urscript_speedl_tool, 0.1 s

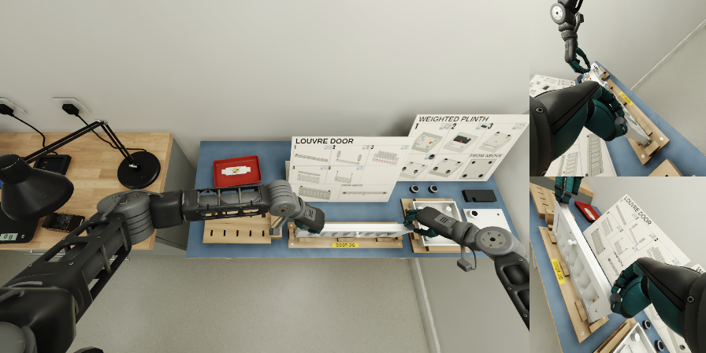R 486 762 143, 0 100 1, -57 -1 82, 14, tips 12 32 124, 24 61 125, 5 62 125, -10 43 56. L 138 762 143, 0 100 0, -98 0 21, 14, tips 18 -32 124, 24 -60 124, 5 -60 125, -10 -43 55. Base. Head 16 67. Camera 1733, 0 92 39, 100 0 0

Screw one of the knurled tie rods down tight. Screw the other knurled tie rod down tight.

speedl(in_tool([-0.008, -0.001, -0.013, -0.01, 0.00, -0.10]), a=5) # right
rq_move(202) # right
set_thumb([-0.004, -0.028, 0.002]) # right
set_index([0.003, 0.022, 0.003]) # right
set_middle([0.000, 0.023, 0.003]) # right
set_ring([0.000, 0.000, 0.000]) # right
speedl(in_tool([-0.005, -0.004, -0.020, 0.00, -0.01, -0.06]), a=5) # left
rq_move(204) # left
set_thumb([-0.003, 0.019, 0.003]) # left
set_index([-0.002, -0.016, 0.002]) # left
set_middle([0.001, -0.031, 0.002]) # left
set_ring([0.000, 0.000, 0.000]) # left
set_base([0.000, 0.000, 0.00])
set_head([0.00, 0.00])
